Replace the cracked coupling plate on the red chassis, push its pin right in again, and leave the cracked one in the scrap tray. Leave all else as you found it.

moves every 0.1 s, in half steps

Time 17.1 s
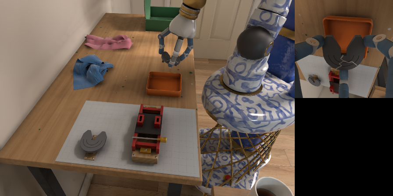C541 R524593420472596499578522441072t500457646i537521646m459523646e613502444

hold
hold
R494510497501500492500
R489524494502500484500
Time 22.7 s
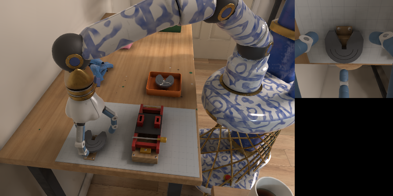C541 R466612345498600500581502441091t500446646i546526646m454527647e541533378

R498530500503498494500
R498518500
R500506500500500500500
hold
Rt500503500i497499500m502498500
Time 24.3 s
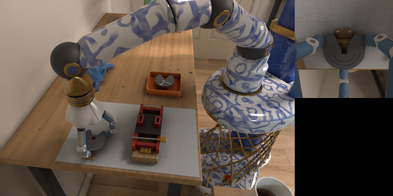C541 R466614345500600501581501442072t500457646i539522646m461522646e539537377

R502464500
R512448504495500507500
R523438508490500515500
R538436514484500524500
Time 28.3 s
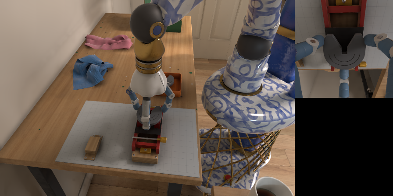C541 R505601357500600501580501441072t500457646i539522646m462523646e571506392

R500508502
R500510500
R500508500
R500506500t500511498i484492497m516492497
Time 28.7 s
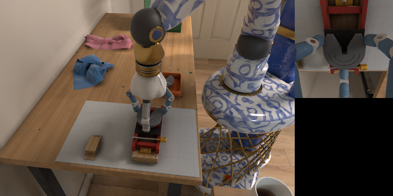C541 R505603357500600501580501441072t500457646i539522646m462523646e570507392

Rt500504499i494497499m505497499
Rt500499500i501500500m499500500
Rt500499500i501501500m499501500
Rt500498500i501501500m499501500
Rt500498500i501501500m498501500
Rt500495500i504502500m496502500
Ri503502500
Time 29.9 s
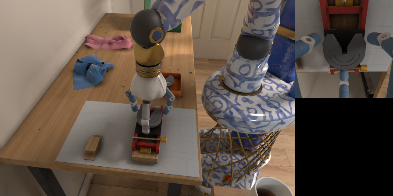C541 R505603357500600501580501441085t500450646i544525646m456526646e570507392

R502454498502498502500t500503500i497499500m502498500
R511456496504496511500t500508500i492496500m507495500
R520468489509494522500t500512500i489494500m510494500
R526480486512492528500t500512500i490494500m510494500
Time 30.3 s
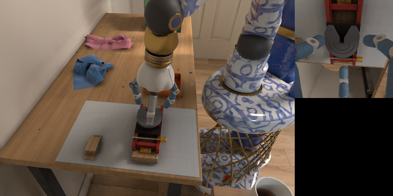C541 R507594355489599505582512444067t500459647i536521647m463521647e576504396

R529488484514490530500t500512500i490494500m510494500
R529492484513490532500t500512500i490494500m510494500
R529494484513490534500t500512500i490494500m510494500
R526496486515488535500t500511500i490494500m511494500
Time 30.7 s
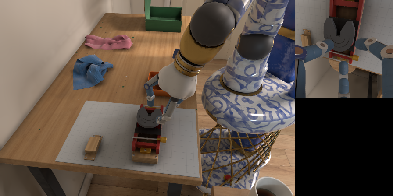C541 R513592352464592512579537452039t500474647i524514647m475514647e584501399

R524500486515488533500t500505500i496498500m506497500
R522502485513490532500t500503500i495498500m505498500
R522504485513490532500t500502499i497498499m503499499
R520508487513490532500t500507497i491495496m508495496e528506476
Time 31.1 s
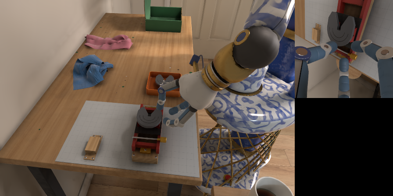C541 R517593349441579517571560463027t500479646i519511646m481511646e589501398

R518510487513490534500t500501499i498499499m502499499
R518512487513490534500t500505498i493496497m507496497
R518514487513490534500t500509497i489493495m512493495
R516518486513490532500t500512495i486491492m515491492
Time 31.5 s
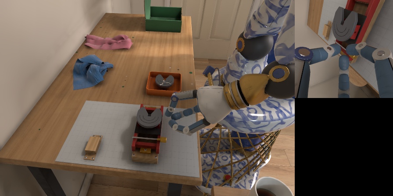C541 R521595346422560519555579475005t500488643i509505642m491505642e596503391

R514520488513490532500t500494503i507504504m493504504
R512522488513490534500i511507506
R514524488513490534500
R512528488513490534500
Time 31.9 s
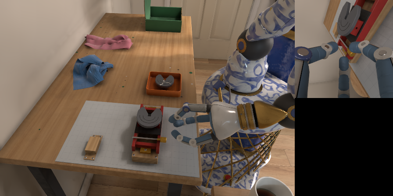C541 R523600343409537517535593487023t500480646i517510646m483510647e604511378

R510530489513488532500
R509532491513488532500
R507530491512490530500
R505526491509492524500
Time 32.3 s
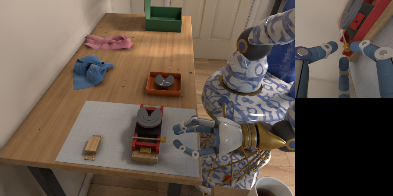C541 R525606341402513512513599497025t500480647i518510646m482510647e613525363

R503520496505496517500
R502510500505498509500
hold
R500500500500500500500
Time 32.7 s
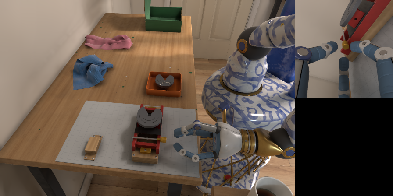C541 R525608340401507510507600500025t500480647i518510646m482510647e616531358

hold
R496500499t500502500i498499500m502499500
R482506501499496504500t500505498i494496497m507496497
R465512501499492506500t500502500i498499500m502499500
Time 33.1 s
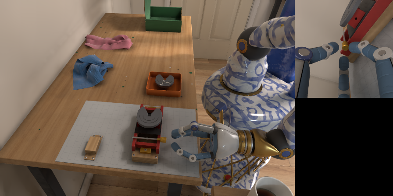C541 R523609340401505509505600500018t500483646i514508645m486508646e616533357

R461510502499492504500t500505498i493496497m507496497
R465504503t500499501i502501501m498501501
R479500503t500498501
Ri504502502
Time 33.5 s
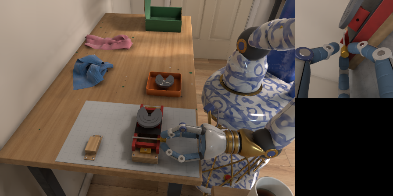C541 R517610340400504506504600500019t500482646i515508646m485509646e614536354

R500500500i502501501
Rt500503500i499500500m502499500
Rt500505500i496498500m504498500
Rt500505500
Rt500505500i496498500m504498500
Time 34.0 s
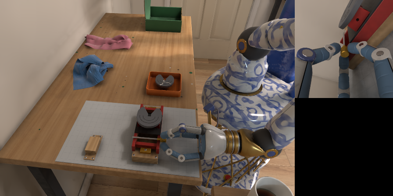C541 R517610340400504506504600500013t500486647i513508646m487507646e614536354

Rt500505500i496498500m504498500
Rt500501500i499499500m501499500
Rt500508496i490494494m510494494
Rt500515490i480488486m520488486
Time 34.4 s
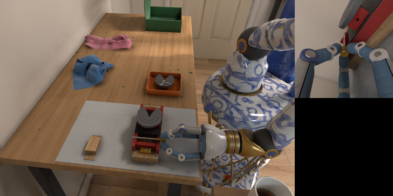C541 R517610340400504506504600500010t500488647i512507647m489507647e614536354

R502498500t500521486i475485480m526485480
R516492498t500519488i476486482
R535486497m524486482
R563488496500504500500
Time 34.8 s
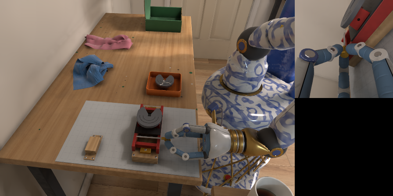C541 R521608340400504506504600500007t500490646i511506645m490506646e615534356

R583492500500506500500
R584494523500506500500e542486527
R572496547
R546498554500504500500
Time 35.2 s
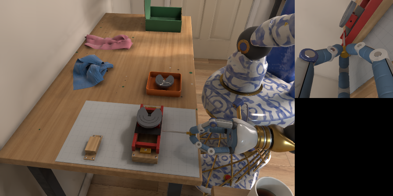C541 R536607343401505509505600500007t500490646i511506645m490506646e623530362

R521498546
R506500527
hold
hold
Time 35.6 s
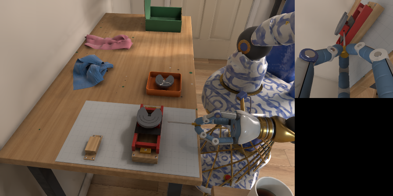C541 R540607351401505510505600500007t500490646i511506645m490506646e625528364

R500498500
R498500502
R487502504500498502500
R477504505499496504500
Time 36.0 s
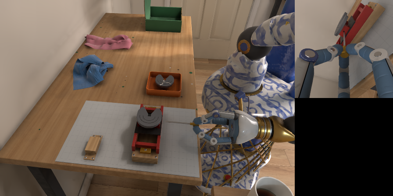C541 R539607352401504509504600499007t500490646i511506645m490506646e625529364

R479504503499496504500
R486502500
R490500498
R492500499
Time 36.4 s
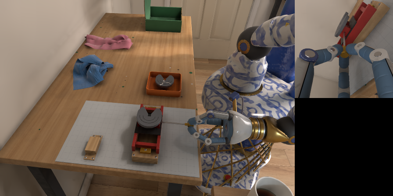C541 R535608351400502508502600499007t500490646i511506645m490506646e624531362

R492500501
R491500503
hold
hold
hold
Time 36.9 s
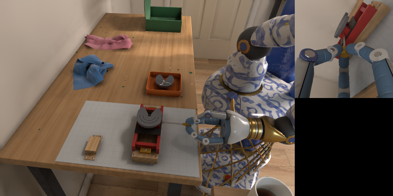C541 R534608352400502508502600499007t500490646i511506645m490506646e624531361

R484500502
R465500505
R457500506
R461500504
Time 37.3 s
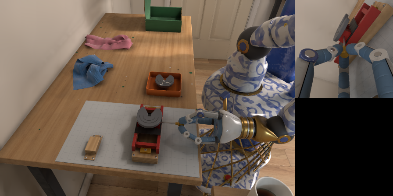C541 R529608352400502508502600499007t500490646i511506645m490506646e621532359

R465498505
R469500503
R473500504
R477500503
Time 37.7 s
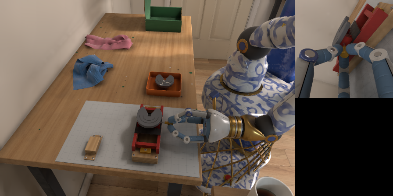C541 R521608353400502508502600499007t500490646i511506645m490506646e617533357

R479500503
R482500501
R490498500
hold
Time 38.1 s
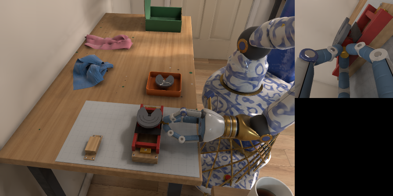C541 R518608353400502508502600499007t500490645i511506645m490506645e616533356

hold
Rt500509495i487493493m513493492
Rt500499500i499500500m501500500
Ri501500500m499500500
Rt500499500i501500500m499500500
Rt500499500i501501500m499501500
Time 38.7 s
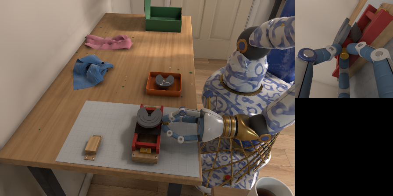C541 R518608353400503508503600499011t500487646i512507646m488507646e615533356

R498500502t500498500i502501500m498501500
Rt500494500i505503500m495503500
Rt500494500i507504501m494503500
Ri507504502m493503501
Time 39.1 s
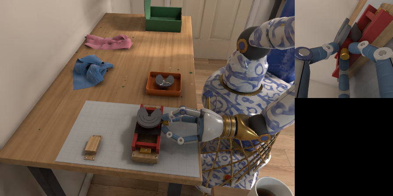C541 R518608354400502508502600499021t500482646i515509645m484510646e615533356

Ri507503502m494503501
R506500499t500495501i510505502m493504501
R523500497i511506502m494504501
R535494493501500496500t500493500i507504500
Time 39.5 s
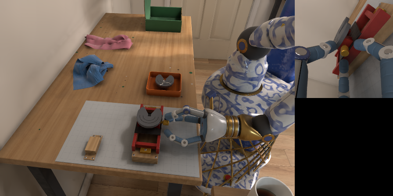C541 R520608353400502508502600499035t500477647i524513647m477513647e616533357

R540488488500500490500t500490500i506504500m494504500
R537478483498500484500t500486500i508505500m490506500
R532468479498502475500t500483500i512507500m487508500
R526462476497502469500t500483500i513508500m486508500
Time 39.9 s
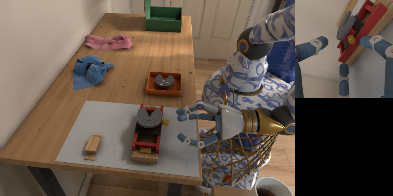C541 R529602349402518509518598498064t500460647i535520647m466520647e615521368

R522462475497502469500
R519468479498502475500
R515476484498502484500
R507486491500502490500i501500500
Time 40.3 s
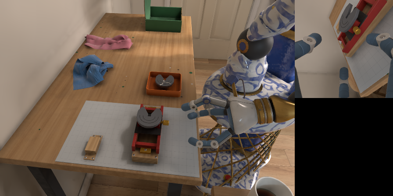C541 R533597345406533509533594496081t500451647i542524647m459524647e609509382

hold
hold
hold
hold
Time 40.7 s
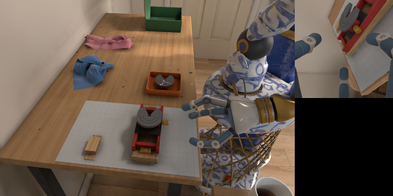C541 R533596345407535510535594496081t500451647i542524647m459524647e608508383

hold
hold
hold
hold
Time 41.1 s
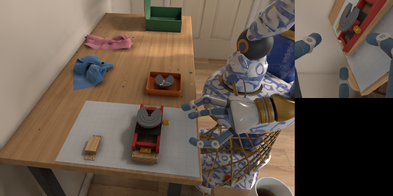C541 R533596345407535510535594496081t500451647i542524647m459524647e608508383

done
